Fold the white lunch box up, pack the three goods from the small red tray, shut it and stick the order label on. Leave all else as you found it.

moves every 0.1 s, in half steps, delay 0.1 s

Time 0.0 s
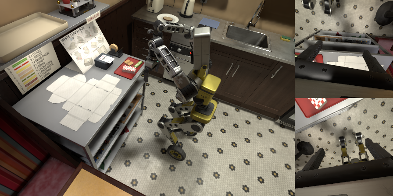C549 R533682525500600500553500585110e597647551 L523666441500600500447500415110e566646395

hold
R500496500 L500496500
R500488500e500488500 L500488500e500488500
R500476500e500474500 L500476500e501474498
R500464500e500462500 L500464500e501462498
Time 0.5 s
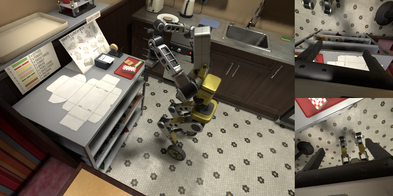C549 R533680525500600500553500585110e597644551 L522664441500600500447500415110e566643395

R500454500e501458498 L500456500e499458502
R500448500e499458496 L500450500e499454504
R500450500e499458498 L500450500e501456504
R500456500e498458499 L500454500e499456502
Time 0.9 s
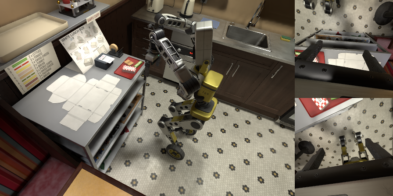C549 R533669525500600500553500585110e597635550 L522653441500600500447500415110e566634396

R500460500e500458500 L500458500e500458500
R500460500e500458500 L500460500e500458500
R500458500e500458500 L500460500e500458500
R500458500e500458500 L500458500e500458500
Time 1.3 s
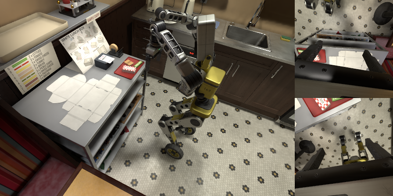C549 R533661525500600500553500585110e597628550 L522645441500600500447500415110e566627396

R501458498e500458500 L500458500e500458500
R501458498e500458500 L500458500e500458500
R500460500e499458502 L500460500e501460498
R500460500e499458502 L500460500e501460498
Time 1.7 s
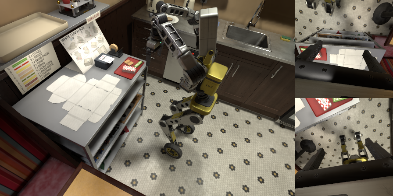C549 R533651525500600500553500585110e597617550 L522635441500600500447500415110e566615396

R500458500e500458500 L500458500e500458500
R500458500e500458500 L500458500e500458500
R500460500e500458500 L500460500e501460498
R500468500e501458504 L500468500e499462496
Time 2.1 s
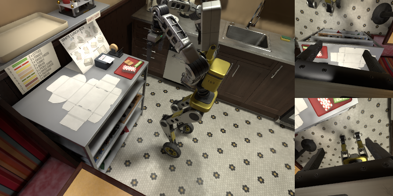C549 R533643525500600500553500585110e597610550 L523627441500600500447500415110e566609396

R499480502e503466505 L500480500e500472494
R499492502e501484502 L500492500
hold
hold
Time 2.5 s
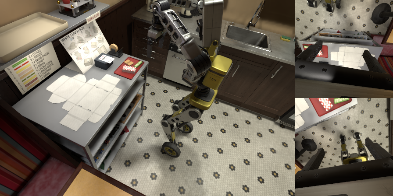C549 R533639525500600500553500585110e597604551 L522624441500600500447500415110e566603395

hold
L500498500
hold
B500500504
B500500511
B500500518
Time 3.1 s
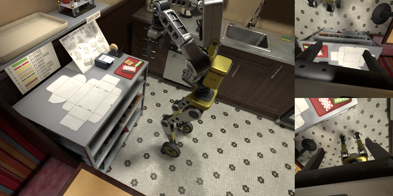C549 R532639524500600500553500585110e596604551 L523623441500600500447500415110e567603394

B500500526
R501500498 B500500533
L501500498 B500500541
R499498498 B500500547
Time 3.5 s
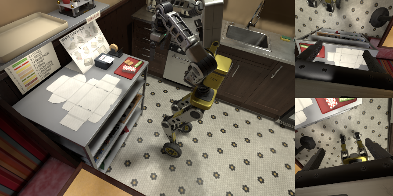C549 R529639518500600500547500589110e591604549 L526623434500600500453500412110e572603391

B500500553
B500500559
B500500565
B500500569
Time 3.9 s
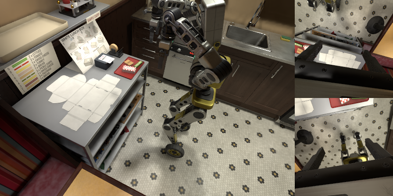C549 R524639500500600500530500595110e578604540 L536623417500600500470500405110e592603382

R501500498 B500500573
L502498499 B500500577
B500500580
B500500582
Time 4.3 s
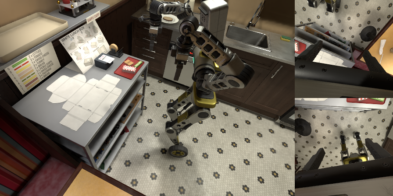C549 R522639480500600500511500599110e568604532 L549623401500600500489500401110e609603378

B500500583
B500500584
B500500584
L500500500 B500500583
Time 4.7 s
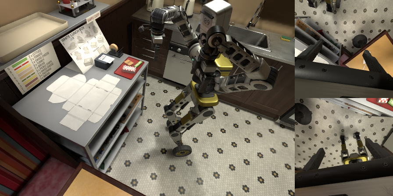C549 R525639452500600500483500598110e554604512 L574623384500600500517500402110e641603379

B500500582
B500500580
B500500577
B500500574
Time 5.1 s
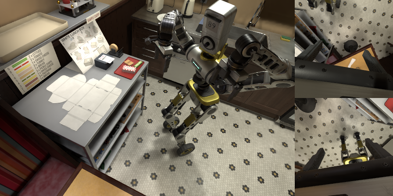C549 R535639429500600500459500591110e549604495 L599623375500600500541500409110e664603386

B500500570
B500500565
B500500559
L498500501 B500500554
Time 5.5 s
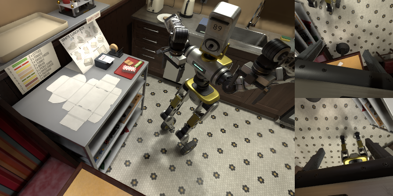C549 R547639412500600500441500581110e547604480 L621623372500600500559500419110e682603396

B500500548
R499500502 B500500541
B500500534
B500500527
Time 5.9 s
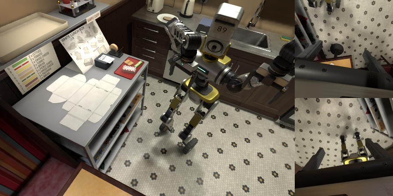C549 R557639403500600500431500572110e547604471 L635623373500600500569500428110e692603405

R498500499 B500500520
L498500499 B500500512
R498500501
L498500499 B506500500
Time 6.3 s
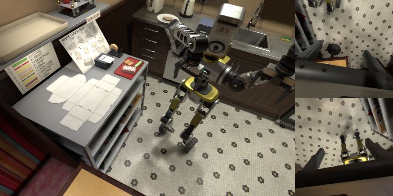C549 R561639400500600500427500568110e548604468 L641623374500600500573500431110e695603407

B515500500
B525500501
B534500501
B542500501
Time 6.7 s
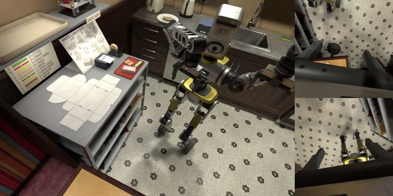C549 R556639394500600500427500568110e541604461 L636623369500600500573500432110e688603401

B550500502
B556500502
B562500502
B566500502
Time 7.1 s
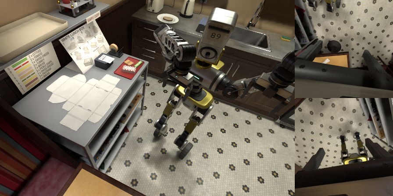C549 R541639378500600500427500568110e525604443 L621623352500600500573500432110e672603384

B568500502
B569500502
B569500502
B567501502
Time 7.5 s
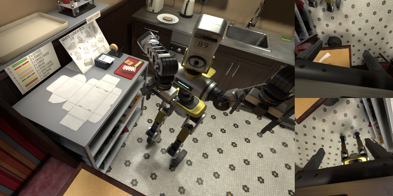C549 R521639356500600500426500568110e504604421 L601623331500600500574500432110e652603362

B564501502
B560500502
B554500502
B547500501
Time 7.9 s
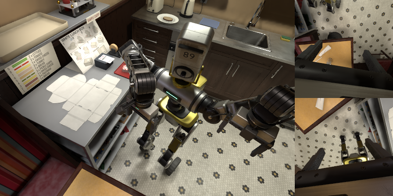C549 R503639335500600500426500567110e487604401 L584623310500600500574500433110e635603343

B539500501
B531500501
B522500501
B512500500
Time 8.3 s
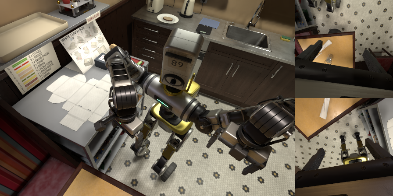C549 R493639324500600500426500567110e479604392 L574623299500600500574500433110e627603334

B504500498
B500500493
B500500485
B502500475
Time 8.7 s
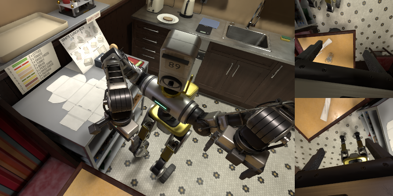C549 R491639323500600500427500568110e477604391 L571623297500600500573500432110e624603331

B503500466
L498500499 B504500458
R499500502 B504500451
L498500499 B505500444
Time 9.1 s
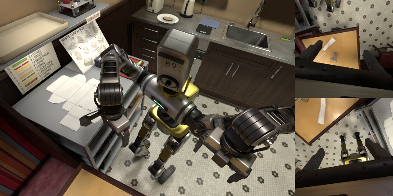C549 R483639328500600500433500574110e475604397 L560623295500600500567500426110e617603324

B505499438
R498500499 B505499432
R498500501 B505500427
L499500502 B506500423
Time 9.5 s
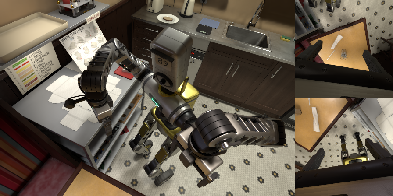C549 R467639342500600500450500587110e474604414 L535623294500600500550500413110e594603309

B506500421
B506499419
B506499417
B506499417
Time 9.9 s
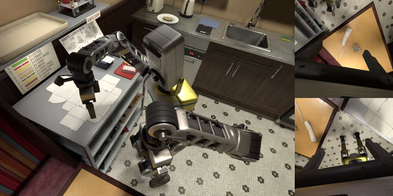C549 R453639363500600500472500596110e477604431 L508623300500600500528500404110e568603300

B506500418
B506500421
B506500423
B505500427
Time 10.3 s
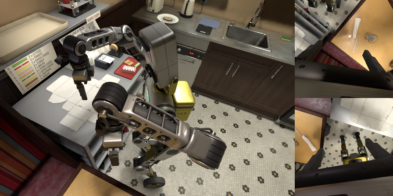C549 R444639386500600500496500600110e484604446 L482623312500600500503500400110e541603297

B505500432
B505499438
B504499444
R500500500 B504500451
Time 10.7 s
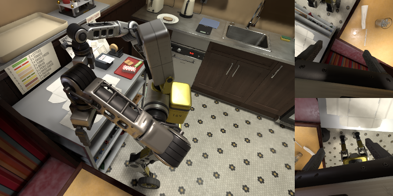C549 R441639407500600500516500599110e492604457 L464623326500600500483500401110e520603300

B503500458
B502500466
R501500498 L501500498 B502500475
B501500484
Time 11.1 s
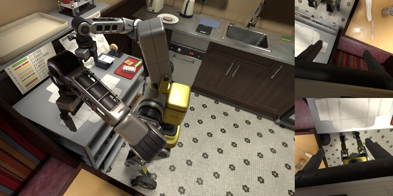C549 R442639418500600500527500596110e496604461 L455623335500600500473500404110e510603303

R499500498 L501500496 B501500492
hold
hold
hold
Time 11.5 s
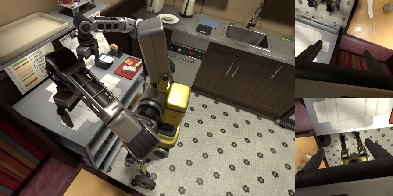C549 R442639421500600500530500595110e497604462 L453623337500600500470500405110e507603303

hold
hold
L499500498502500501500
L496502491506498502500
L493502481510498503500
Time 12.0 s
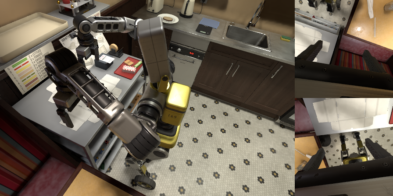C549 R442639421500600500530500595110e497604462 L453623337500600501470501405110e507603303

L491504474511498505500e506518479
L488506468515498506500e510524474
L486508463521496508500e507532467
L482514455524496509500e505542460
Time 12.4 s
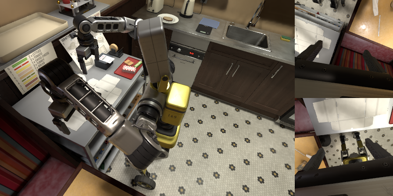C549 R442639421500600500530500595110e497604462 L450625330495599514472512405110e508609296

L476520452526498510500e502550457
L473526451529498508500e498556458
L468532451531498509500e494564457
L461538454532500511500e489572457
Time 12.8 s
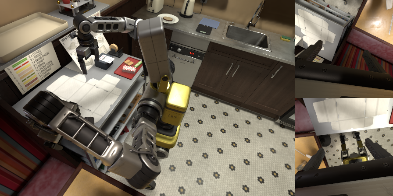C549 R442639421500600500530500595110e497604462 L445630319488593535472530409110e508621287

L455546460534502512500e480576461
L448554471533504509500e472582467
L440560483533506509500e460584474
L434564498532508511500e456586481
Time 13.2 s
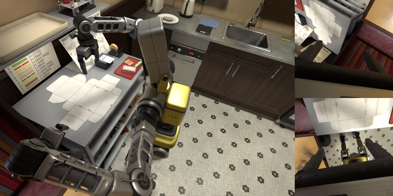C549 R442639421500600500530500595110e497604462 L434641313482580558466550420110e502639280

L429564517530512511500e446584491
L422562538526516512500e433578502
L418558560524518511500e423568515
L417550580519522512500e416562526
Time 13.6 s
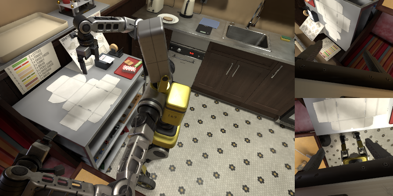C549 R442639421500600500530500595110e497604462 L419653318483566573455561435110e492653279

Re499494504 L419542600515524513500e410548539
L423532615511524513500e410532547
L431528626504522507500e409518557
L441536627497518495500e410510568
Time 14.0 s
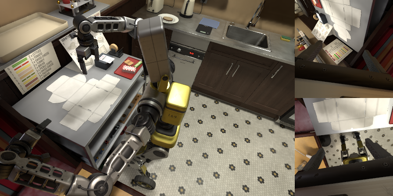C549 R442639421500600500530500595110e497604463 L401663344494557582439563452110e468664290

L450544623490512485500e416500574
L461552616480506476500e424484578
L469552608472502475500e433478581
Re500500500 L475546601467500478500e440472585
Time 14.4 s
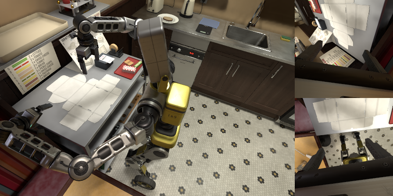C549 R442639421500600500530500595110e497604462 L392673370509567574445565448110e450662308

L482540593464498481500e449468590
L485530581462494489500e459460584
L488522571460494495500e470458583
L489512561461492499500e479456579
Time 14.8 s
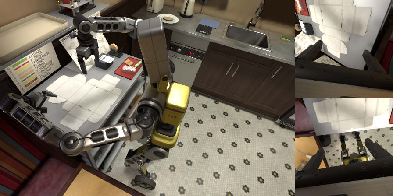C549 R442639421500600500530500595110e497604462 L388680388515584552452552430110e441654327

L488506551462490504500e487456575
L487498540462490508500e494456571
L489490532466490511500e498458564
L488484526469488512500e502462559
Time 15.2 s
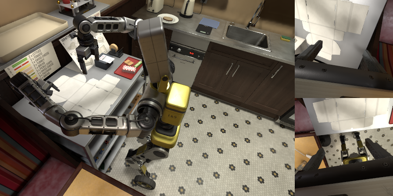C549 R442639421500600500530500595110e497604462 L386680398508596528456528415110e439644343

L490482522473488513500e504466553
L489480518476490512500e508470550
L490480512480492511500
L493482509484492512500
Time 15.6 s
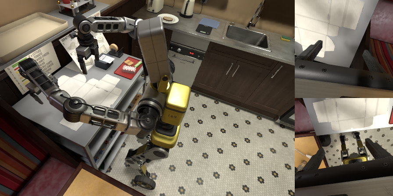C549 R442639421500600500530500595110e497604462 L384675402498599510461509408110e441638354

L494486507487494509500
L496488505492496506500
L497494503495498505500
L498498499
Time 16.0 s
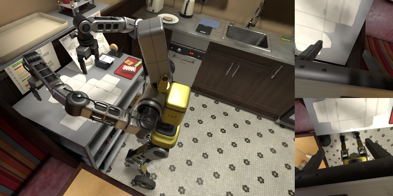C549 R442639421500600500530500595110e497604462 L383673403492600503464500407110e442636357

L500500500
hold
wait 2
R497500503499500502500
R492500506499500504500
